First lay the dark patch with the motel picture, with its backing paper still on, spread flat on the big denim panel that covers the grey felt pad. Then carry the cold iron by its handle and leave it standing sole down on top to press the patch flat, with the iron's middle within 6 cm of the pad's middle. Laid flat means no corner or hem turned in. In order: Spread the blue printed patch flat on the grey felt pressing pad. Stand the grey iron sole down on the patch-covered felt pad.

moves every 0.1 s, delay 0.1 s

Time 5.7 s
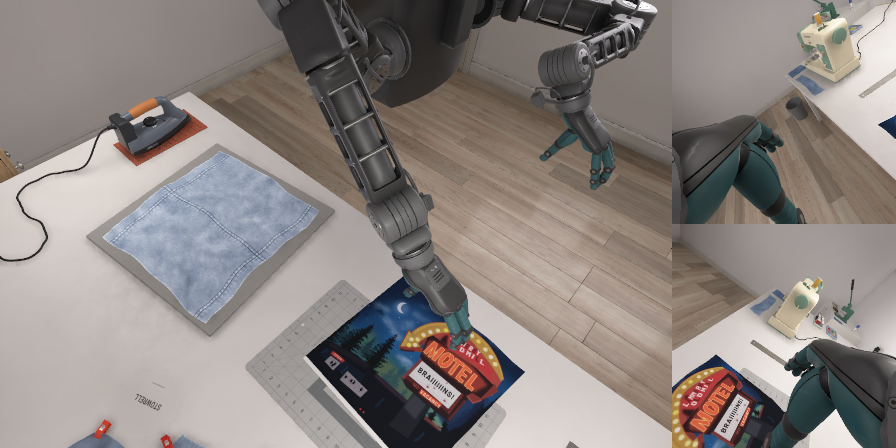C551 R548676345500600500572500430096t515488623i521606624m504606625r487607622e489563408 L629663424500600499429500570096t515512623i521394624m504394625r487393622e675625508

hold
B500500498
B500500492
B500500484
B500501476
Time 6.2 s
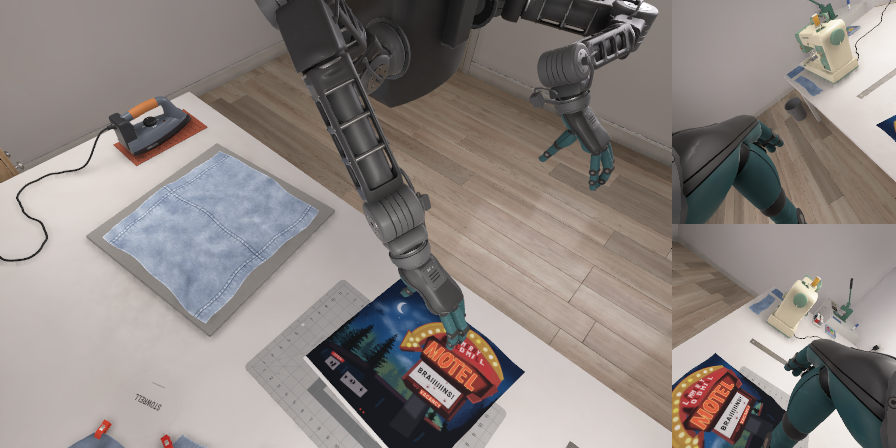C551 R545676345500600500570500429096t515488623i521606624m504606625r487607622e486563410 L628663422500600499430501572096t515512623i521394624m504394625r487393622e675625505

B500501468
B500501460
B500501453
B500501447
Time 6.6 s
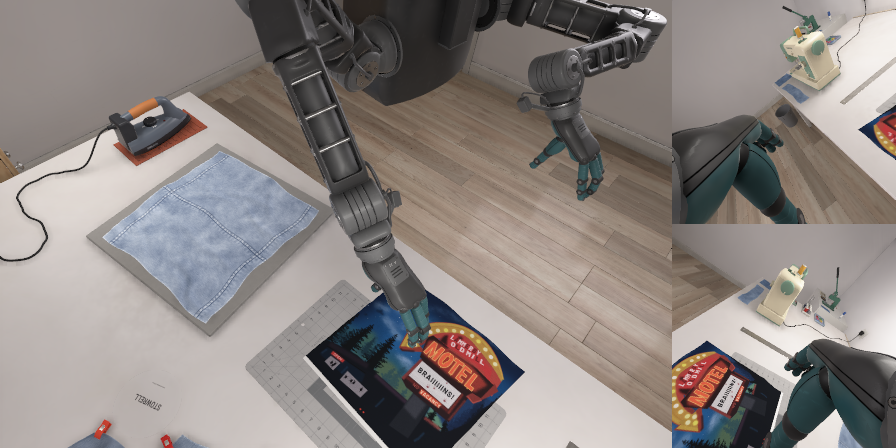C551 R529676347500600500563500422096t515488623i521606624m504606625r487607622e479563415 L619663416500600499437500578096t515512623i521394624m504394625r487393622e674625496

B500501441
B500502435
B499502430
B499502426
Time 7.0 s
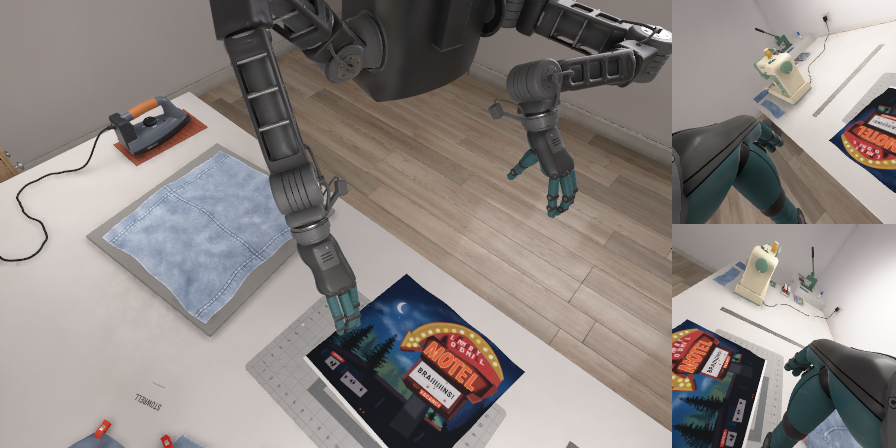C551 R497676356500600500545500411096t515488623i521606624m504606625r487607622e460563435 L599663404500600499455500589096t515512623i521394624m504394625r487393622e669625470

B500502423
B499502420
B499502417
B499502415
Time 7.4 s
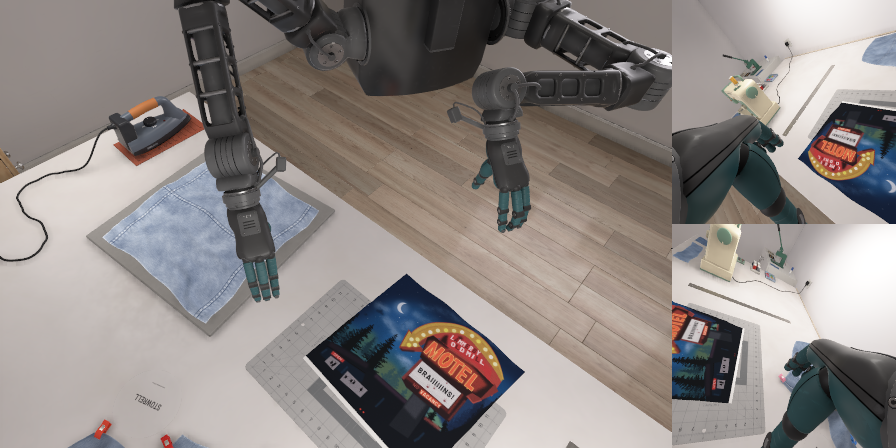C551 R467676371500600500526500404096t515488623i521606624m504606625r487607622e449563452 L577663398500600499474500597096t515512623i521394624m504394625r487393622e660625451

B499501415
B499501416
B499502417
B498502419
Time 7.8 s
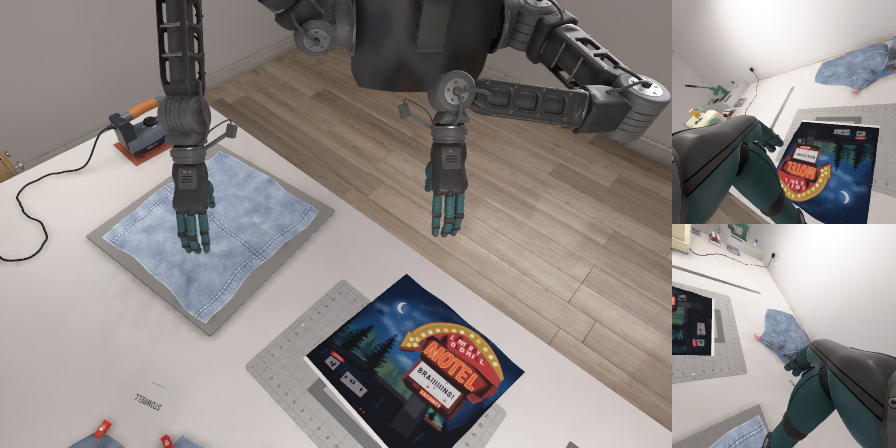C551 R432676401500600500498500400096t515488623i521606624m504606625r487607622e437563488 L545663396499600500502500600096t515512623i521394624m504394625r487393622e637625421

B498501421
B498501425
B499501429
B499501433
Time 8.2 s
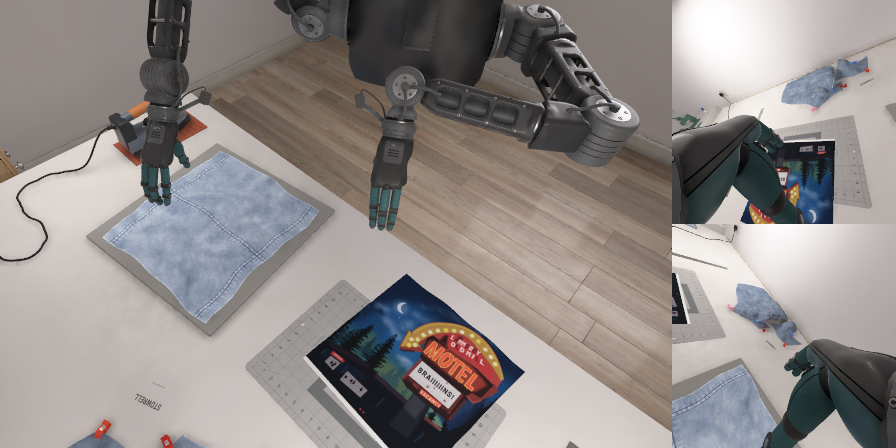C551 R413676429500600500478500402096t515488623i521606624m504606625r487607622e435563509 L523663401499600500522500597096t515512623i521394624m504394625r487393622e621625408

B499501438
B499501445
B499500452
B499500458
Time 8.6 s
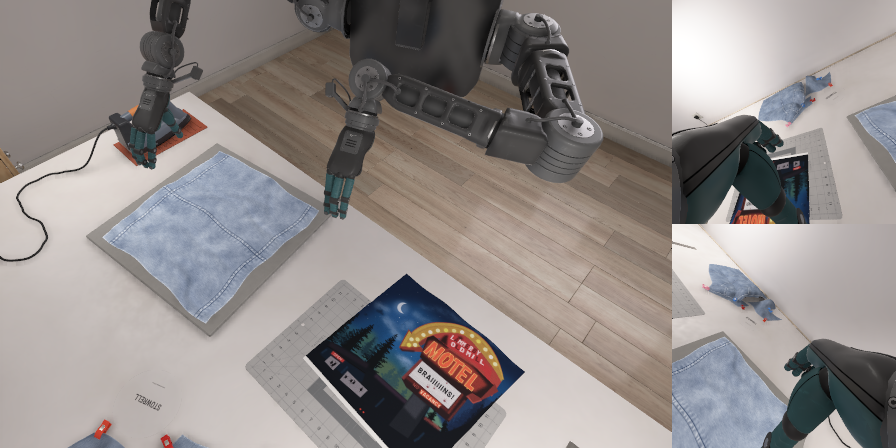C551 R401676455500600500461500408096t515488623i521606624m504606625r487607622e438563532 L504663408499600500539500592096t515512623i521394624m504394625r487393622e601625398

B499500465
B499500473
B499500481
B500500489
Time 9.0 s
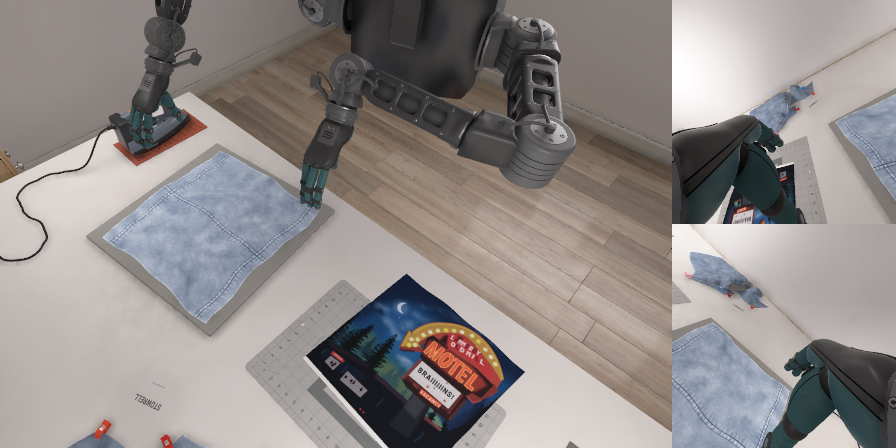C551 R397676471500600500453500412096t515488623i521606624m504606625r487607622e441563545 L495663414499600500548500588096t515512623i521394624m504394625r487393622e589625394

hold
hold
hold
hold
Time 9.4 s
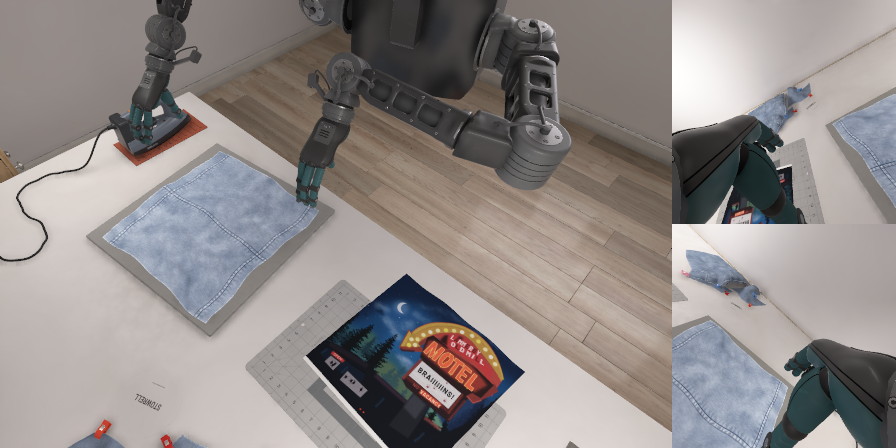C551 R396676473500600500451500413096t515488623i521606624m504606625r487607622e441563547 L494663415499600500549501587096t515512623i521394624m504394625r487393622e587625394

hold
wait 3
Re501498496
hold
R500500499e502498496
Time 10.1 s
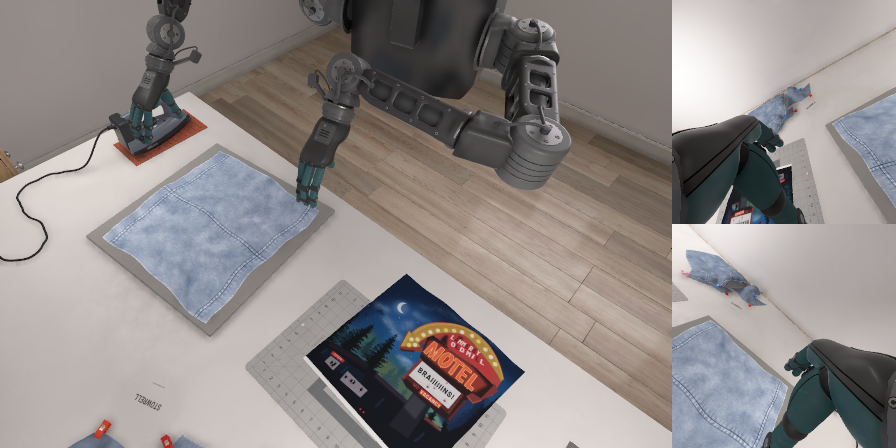C551 R396676473500600500451500413096t515488623i521606624m504606625r487607622e442563546 L494663415499600500549501587096t515512623i521394624m504394625r487393622e587625394

Re502498496
hold
Re501498498
R500499500499500500500e501498497
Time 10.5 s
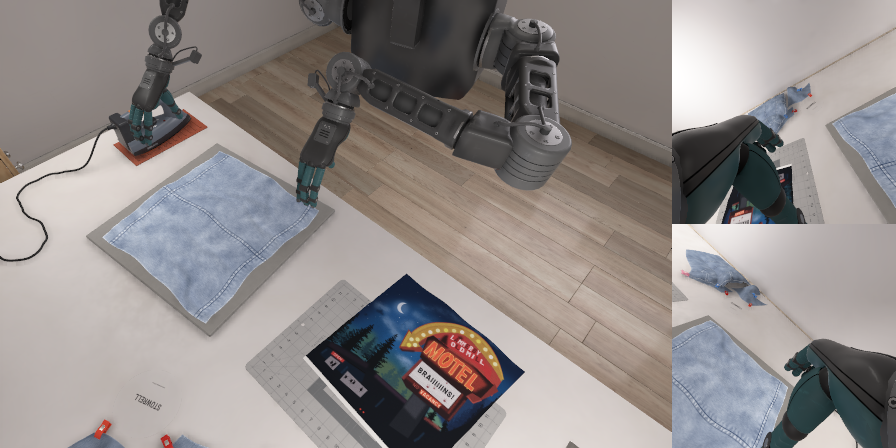C551 R396676472500600500451500413096t515488623i521606624m504606625r487607622e442562545 L494663415499600500549501587096t515512623i521394624m504394625r487393622e587626394

Re502498496
hold
hold
Re501498495
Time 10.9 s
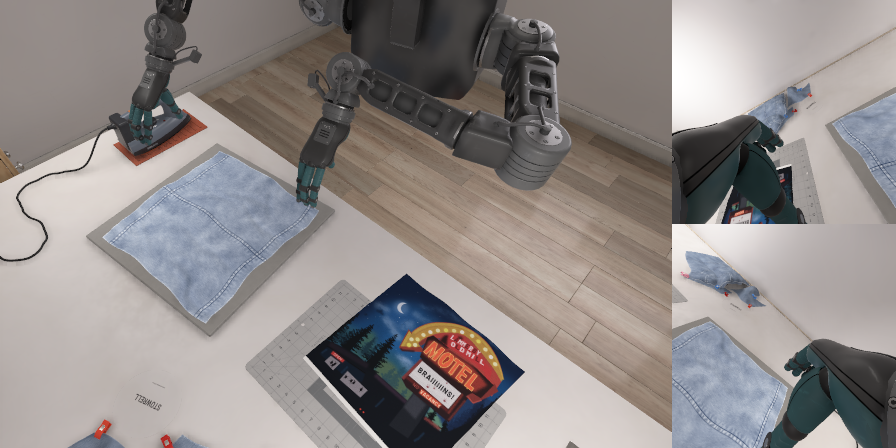C551 R396676473500600500451500413096t515488623i521606624m504606625r487607622e443562543 L494663415499600500549501587096t515512623i521394624m504394625r487393622e587626394

R500500499
Re502497492
R503504500t500509501i500491501m500491500r500491500 L503502498t500491501i500509501m500510500r500510500
R513514501t500512501i500488501m500488500r500488500 L510507493500501500500t500489501i500512501m500512500r500512500
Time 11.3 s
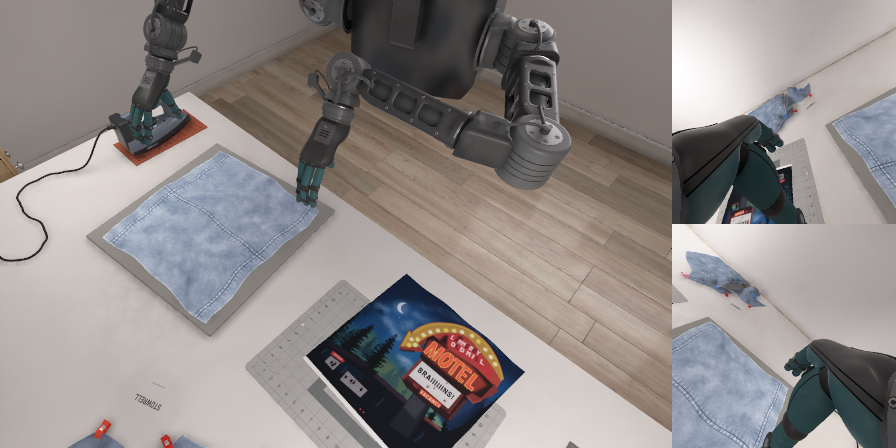C551 R396676473500600500451500413096t515488623i521605624m504606625r487606622e443561541 L494663415499600500549501587096t515512623i521395624m504394625r487393622e587625394

R524526501500502500500t500513501i500487501m500488500r500488500e477531539 L518512487500502500500t500487501i500513501m500512500r500512500
R534536501t500512500i500489500m500488500r500488500e469549550 L525516483500502500500t500488500i500511500m500512500r500512500
R539540500500502499500t500512500i500489500m500488500r500488500 L528517481500502500500t500488500i500511500m500512500r500512500
R539541499500503500500t500512500i500490500m500488500r500488500 L529518479500502500500t500488500i500510500m500512500r500512500
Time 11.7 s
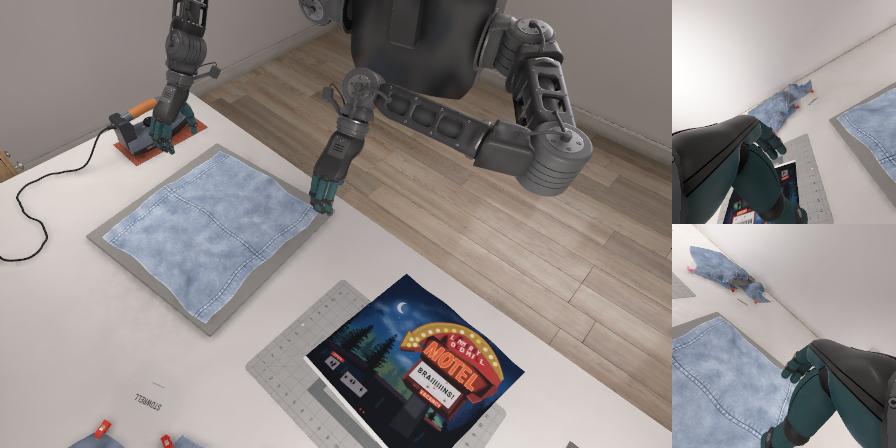C551 R409690473500600500449500414065t515507624i521586626m504588625r488588622e432579559 L503669408499600500551501586065t515494624i521414626m504413625r488413622e600629392

R540540497t500506500r500493500 L529519479500503500500t500494500r500507500
R542538495500502500500t500507500m500498500r500495500 L530520478500503500500t500493500m500502500r500505500
R543536493501503500500t500500499i500498500m500498500 L530520478500503499500t499500500i500502500m500502500e543503505
R544532490501503500500t500503500i500496500m500496500r500496500 L531520477500503499500t500497500i500504500m500504500r500503500e540502508
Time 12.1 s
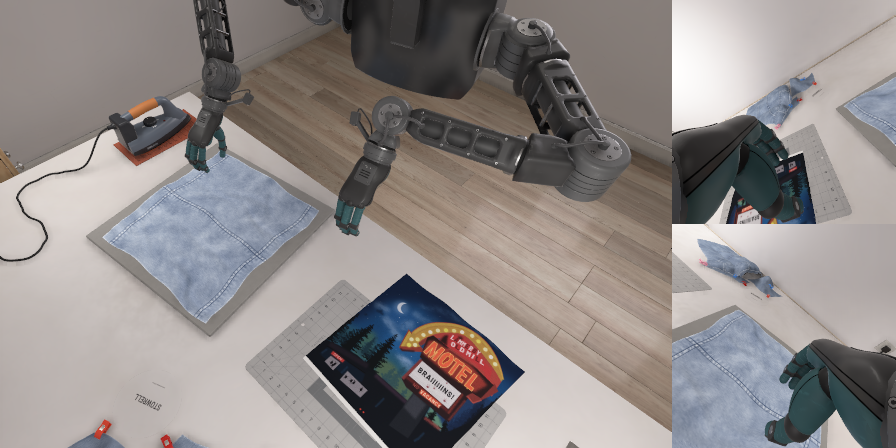C551 R427706471500600500446500416050t515515624i521580626m504581625r488580622e423607566 L516678399499600500555500583051t515485624i521420626m504419625r488421622e618632393

R544528488500503500500t500506499i500495499m500497499 L531519478500503500500t500493499i500505499m500503499e542501510
R544525484500503500500t500500501i500498500m500499500r500499500e509597504 L531521478500503500500t500499500i500502500m500501500
R546522480500503500500t500507499i500495499m500497499r500499500e518597495 L531520478500503500500t500494499i500505499m500503499r500501500
R548518475500503500500t500501500i500499500m500500501e524591483 L532521477500503500500t500501500i500500501m500501500
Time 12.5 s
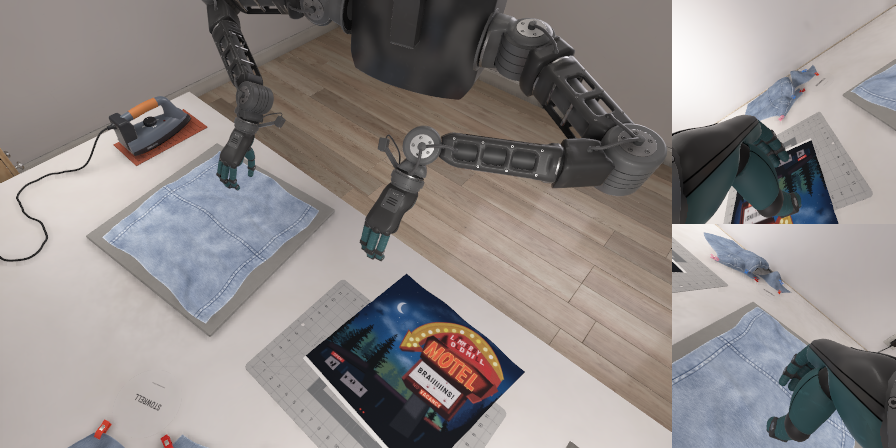C551 R443715466500600500442500418045t515517624i521576625m504578625r488577622e423636568 L527685390499600500558500581044t515482624i521423625m504422625r488422622e631632397

R548514473500503500500t501510499i500494500m500497500 L532520477500503500500i500499500
R548510470500503500500t500497500i500502500m500500501 L531520477500503500500i500498500
R547506468500503500500 L530519478500503500500
R547503466500503500500t499494501i500504500m500501500 L530520478500503500500
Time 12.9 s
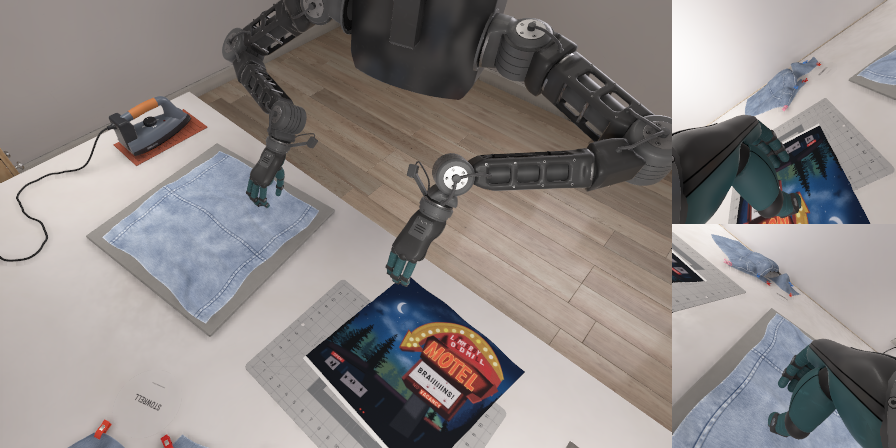C551 R463720454500600500438500421038t515521624i521574625m504576626r488577622e435671558 L541693381499600500562500578043t515482624i521424625m504424625r488423622e646633404

R546501465500503500500e533540451 L530519479500503500500
R545500465500503500500e533531449 L529519479500503500500
R544500465500503500500e534525451 L528519479500503500500
R545500466500503500500e536520452 L529519479500503500500
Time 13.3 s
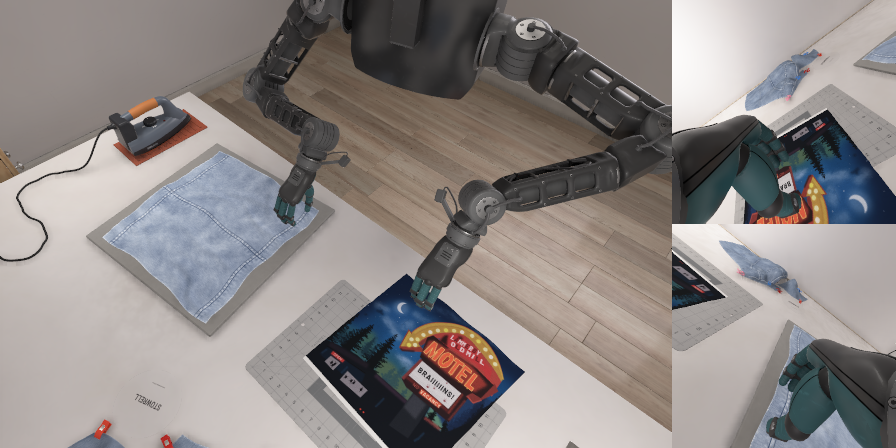C551 R485721437500600500434500425044t515517625i521576625m504577625r488577622e453692532 L555703370500600500566500575044t515482624i521424625m504424625r488423622e657632412

R545500466500503500500e537515453 L530519479500503500500
R544500466500503500500e537510455 L529518479500503500500
R544500466500503500500e535504456 L529519480500503500500
R544501466500503500500e533499456 L529519480500503500500
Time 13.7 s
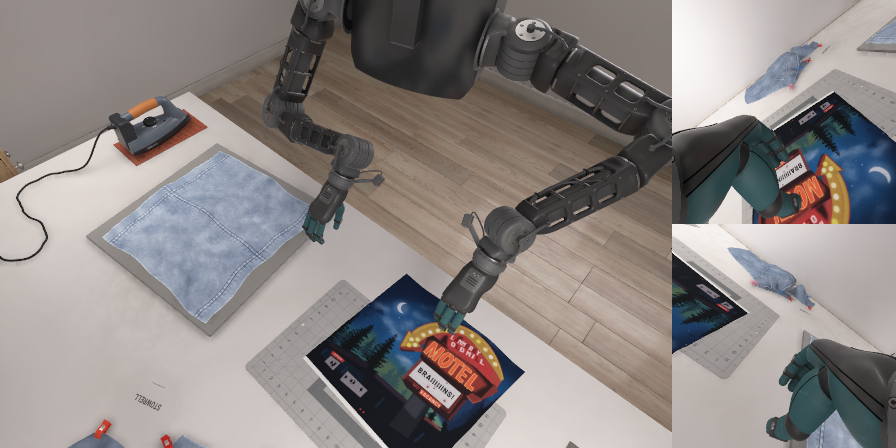C551 R501721425500600500431500428044t515517625i521576625m504577625r488577622e465696517 L566710362500600500569500572044t515482624i521424625m504424625r488423622e661631415

R545502466500503500500e535496459 L529520479500503500500
R545505467e538494463 L529521479500503500500
R545508468499502499500e532489463 L529522479500503500500
R544513470499502499500e524482460 L530525479
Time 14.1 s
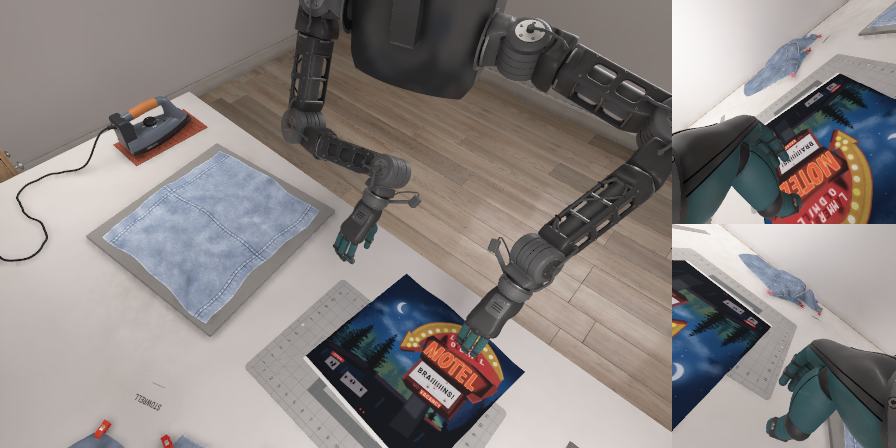C551 R521722410500600501428500430044t515517625i521576625m504577625r488577622e481695499 L578718353500600500572500569044t515482624i521424625m504424625r488423622e663631417

R542517472500502500500e520476459 L529527479500501500500
R539520476e520474462 L527527481500501500500
R535522480e520475468 L524525483
R527520485e518480476 L519521487
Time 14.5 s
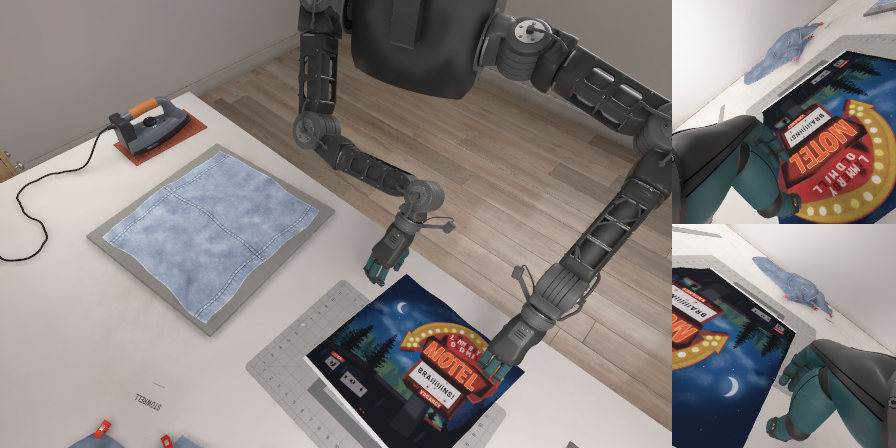C551 R540731398499600501427500432044t515517625i521576625m504577625r488576622e493683479 L592731344500600500573500568044t515482624i521424625m504424625r488423622e661634415

R519515489e515486485 L513516491
R509508495e508493493 L507508495
R503502499
hold
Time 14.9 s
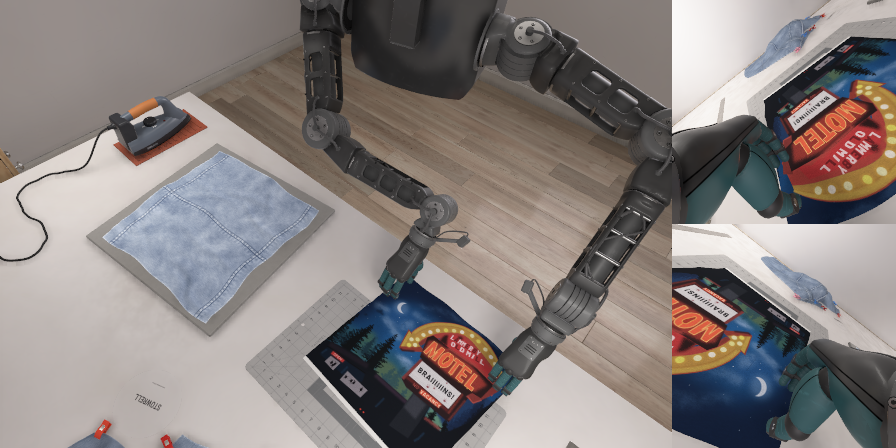C551 R546735395500600500427500432044t515517625i521576625m504577625r488576622e498679475 L595735341500600500573500568044t515482624i521424625m504424625r488423622e659636415

R500500500
R500502500 L500502500
R500507500 L498507499
R501511500e501498498 L496512498
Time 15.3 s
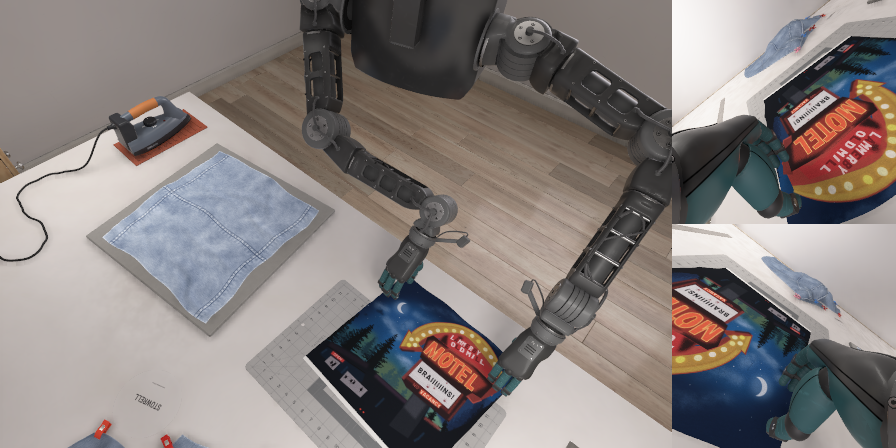C551 R546737395500600500427500432044t515517625i521576625m504577625r488576622e498679475 L595736341500600500573500568044t515482624i521424625m504424625r488423622e659636414

R501512500499500500500e500496496 L497513499
R500511499e500497497 L498512499
R500511500e501499499 L499510499500500499500
R500509500 L500509500
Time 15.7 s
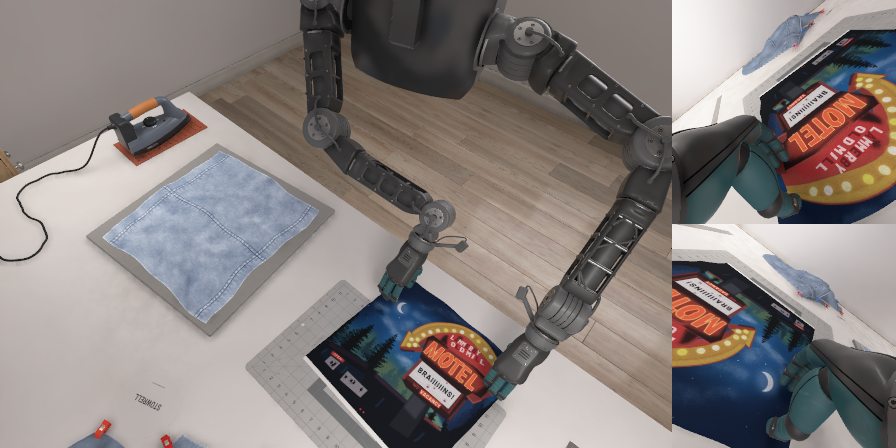C551 R546741395500600499427499432044t515517625i521576625m504577625r488576622e498678474 L594741340500600500573500568044t515482624i521424625m504424625r488423622e657638413

hold
Lm500499501
Rt501500500 Li500498501
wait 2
R500502501 Li500497501
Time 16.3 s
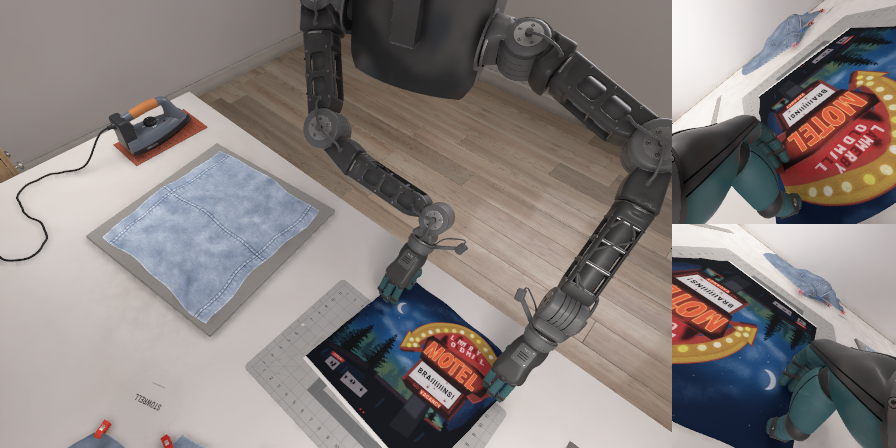C551 R546742395500600499427500432044t514517625i521576625m504577625r488576622e499678474 L594742340500600499573501568043t515482624i521425625m504425625r488423622e656639412

Rm500499500 L501503502m499498501
hold
Rt501501499 L501503502i500496500
L501502501
Rt502501500 Lm500498500
R500502501
hold
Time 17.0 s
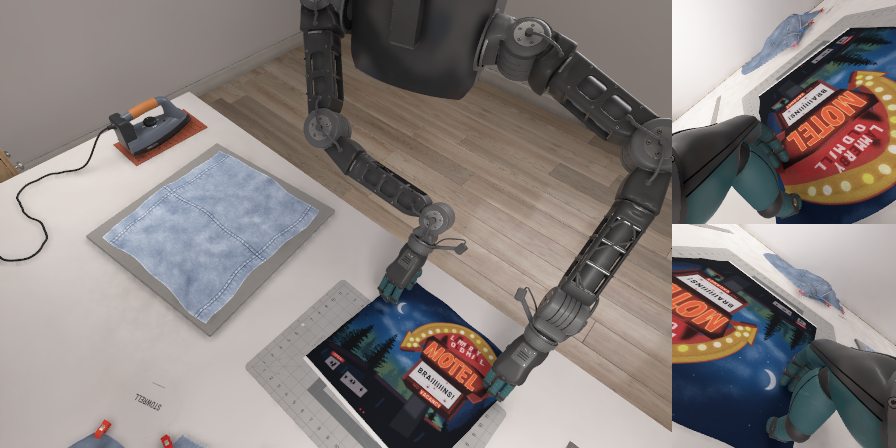C551 R546743395500600499427499432044t515518624i521576625m504577625r488576622e499678474 L594742340500600500573500568044t515482624i521424625m504423625r488423622e656639412

Rt501500500
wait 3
R500503501
Rt500505500i500495500m500495500r500495500 Lt500495500i500504500m500504500r500505500
R500502501 Li500505500m500505500
Rm500495500r500495500 Li500505500m500505500r500505500
Ri500495500m500495500r500495500 Lt500497500i500505500m500505500r500505500
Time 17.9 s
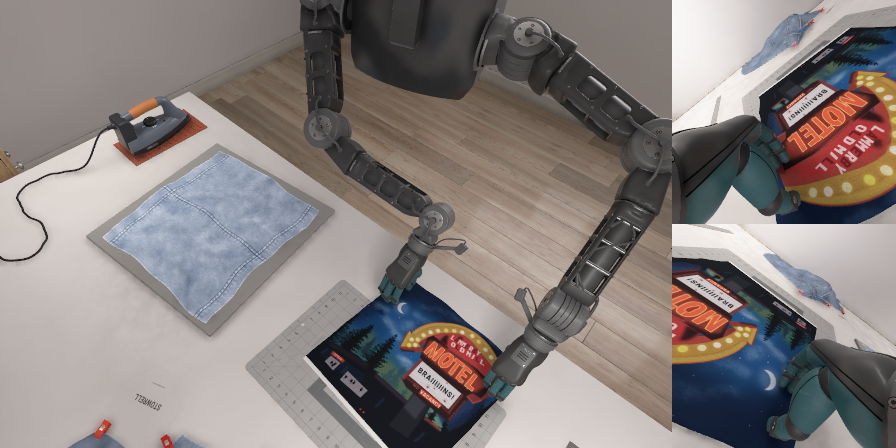C551 R546742395500600499427499432039t515519624i521573625m504574625r488572622e499678474 L593742340500600500573500568037t515479624i521426625m504426625r488427622e656639412

Rt500504500i500495500m500495500r500495500 Lt500497500i500505500m500505500r500505500
Rt500504500i500495500m500494500r500495500 Lt500497500i500506500m500505500r500505500
Rt500504500i500495500m500495500r500495500 Lt500497500i500506500m500505500r500505500
Rt500504500i500495500m500495500r500495500 Lt500497500i500506500m500505500r500505500
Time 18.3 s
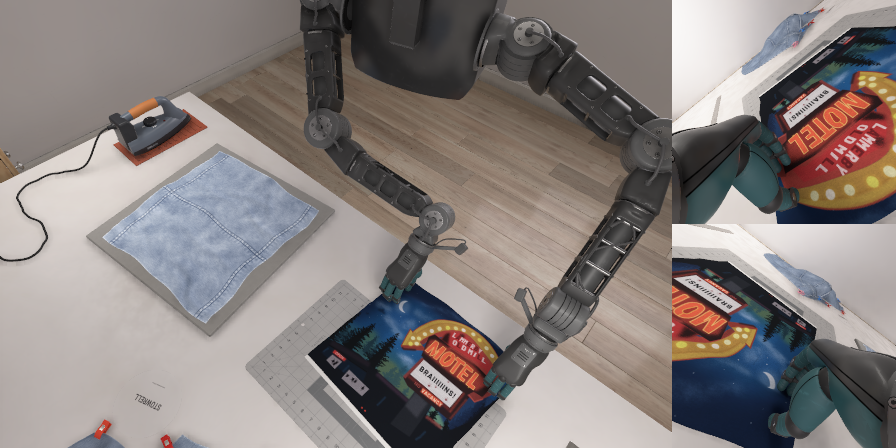C551 R546742395500600499427499432030t515523624i521566625m504568626r488565622e499678474 L594741340500600500573500568028t515475624i521431626m504433625r488434622e656639412

R499503501t500505500i500495500m500494500r500495500 L501503502t500497500i500506500m500505500r500505500
Rt500505500i500495500m500494500r500495500 Lt500496500i500506500m500505500r500505500
Rt500506500i500495500m500494500r500495500 Lt500496500i500506500m500505500r500505500
Rt500506500i500495500m500494500r500494500 Lt500496500i500506500m500505500r500505500
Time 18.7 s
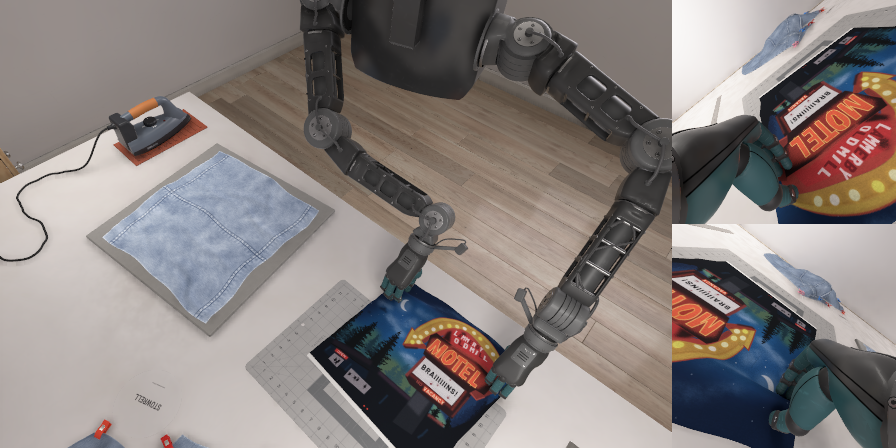C551 R546742394500600499427500432021t515526625i521561625m504563626r488560622e499678474 L593741340500600500573500568019t515472624i521437626m504439625r488439622e656639412

R499502502t500506500i500495500m500494500r500494500 Lt500496500i500507500m500505500r500505500
Rt500507500i500495500m500494500r500494500 Lt500496500i500507500m500505500r500505500
Rt500507499i500495500m500494499r500494500 Lt500496500i500507499m500505500r500506500
Rt500507499i500495500m500494499r500494499 Lt500495500i500507499m500505500r500506500
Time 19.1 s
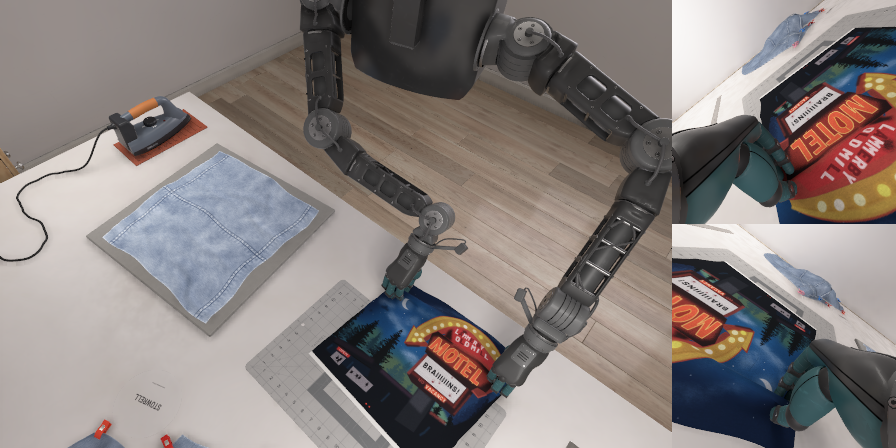C551 R546742395500600499427500432008t515531625i521554626m504556626r487553622e499678474 L593741340500600500573500568007t515467624i521445626m504446625r488447622e656639412

R500503501t500508499i500495499m500494499r500494499 Lt500495500i500507499m500505500r500506500
R499503501t499502500i500494499m500494500 Lt500494500i500502499m500505500
Rm500494500 Lt500494500m500505500
Rt500507498i500498499m500498499 Lt500494500
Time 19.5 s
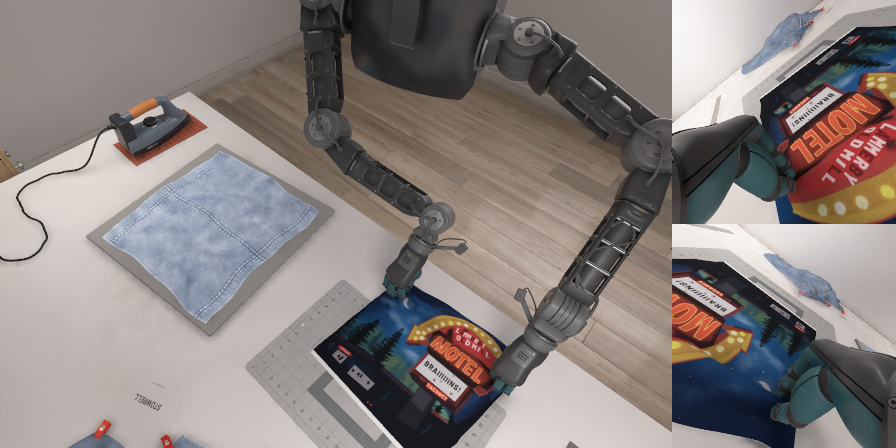C551 R546742394500600499427500432004t515532625i521551626m504551626r487548622e499678474 L593742340500600500573500568000t515464625i521451625m504451626r488452622e656639412

R500503502t500513497i499496498m501498498 Lt500492499
Rt501518495i499494497m501497497 Lt500490499
R500502502t501518495i499493498
Lt500491497i500505498m500503498
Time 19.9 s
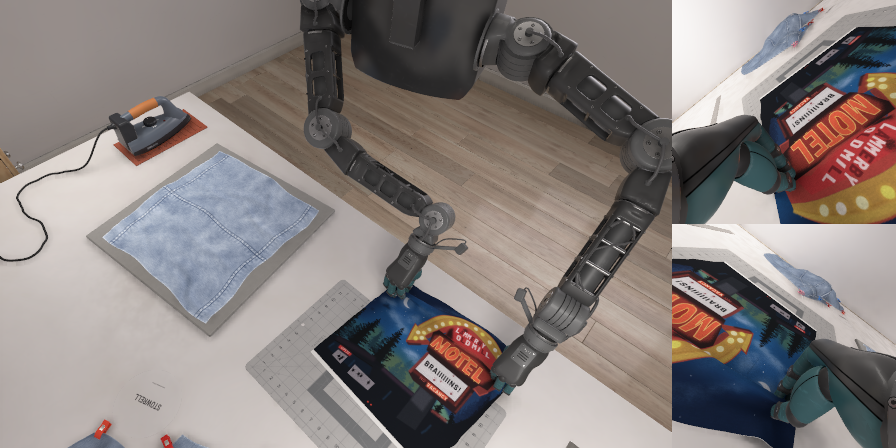C551 R546742394500600499427500432001t516534625i521550625m504551625r487548622e499678474 L594741340500600500573500568000t515460626i521450625m504453626r488453622e656639412

Rm500495498 L501502502t500486495i499508497m501503498
Lt501483494i499510496m501504498
R499503501i500493497
hold
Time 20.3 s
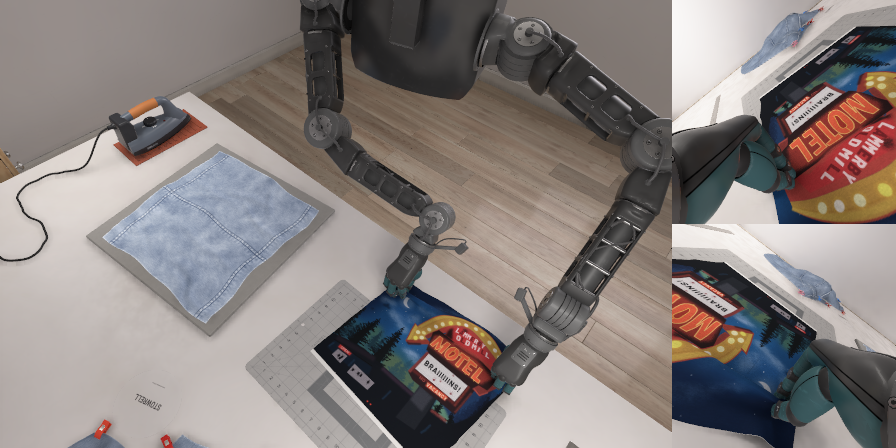C551 R546742394500600499427499432001t516534625i521549625m504551626r487548622e499678474 L594742340501600500573500568000t515459626i522452625m505454625r488453622e656639412

hold
hold
L500494501t501484495i498507497m500502499
L501488501t501495498i500498500m499493501r499492501
